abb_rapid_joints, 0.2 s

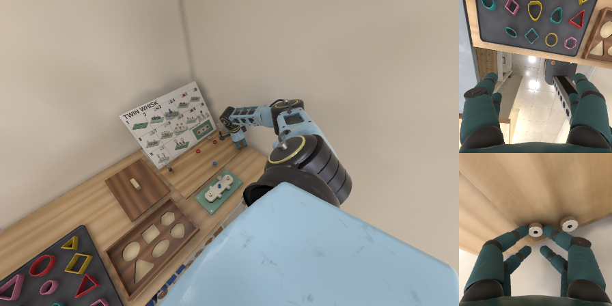R joints 38 68 -64 62 -113 72 -141, 373 -602 32, -21 -25 -95, 76 -65 1, 19, tips 19 -17 131, 19 18 131, -19 15 131, -19 -15 131. L joints -45 80 54 132 90 -101 125, 327 363 288, 0 0 -100, 0 -100 0, 112, tips 19 66 131, 19 -66 131, -19 -66 131, -19 66 131. Torso joints 873. Base. Head -56 51. Camera 95 -64 689, 35 -53 -77, -83 -56 0
T_ROB_R: MoveAbsJ [38.3,67.7,-64.4,62.2,-112.6,72.1,-141.0], vmax, fine, tool0;
T_ROB_R: g_MoveTo 19.1;
T_ROB_R: Set_thumb [19.1,-17.0,131.0];
T_ROB_R: Set_index [18.6,18.3,130.9];
T_ROB_R: Set_middle [-18.6,15.1,131.0];
T_ROB_R: Set_ring [-18.6,-14.7,131.0];
T_ROB_L: MoveAbsJ [-45.1,79.9,53.8,132.3,90.3,-100.8,124.6], vmax, fine, tool0;
T_ROB_L: g_MoveTo 111.7;
T_ROB_L: Set_thumb [18.6,66.1,131.0];
T_ROB_L: Set_index [18.6,-66.1,131.0];
T_ROB_L: Set_middle [-18.6,-66.1,131.0];
T_ROB_L: Set_ring [-18.6,66.1,131.0];
Set_torso [873.5];
Set_base [0.0,0.0,0.0];
Set_head [-56.2,50.5];

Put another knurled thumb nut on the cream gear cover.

T_ROB_R: MoveAbsJ [38.4,67.6,-64.4,62.1,-112.6,72.1,-141.0], vmax, fine, tool0;
T_ROB_R: g_MoveTo 21.8;
T_ROB_R: Set_thumb [19.0,-18.5,130.8];
T_ROB_R: Set_index [18.6,19.6,130.7];
T_ROB_R: Set_middle [-18.6,10.1,131.0];
T_ROB_R: Set_ring [-18.6,-9.7,131.0];
Set_base [0.0,-0.1,0.0];
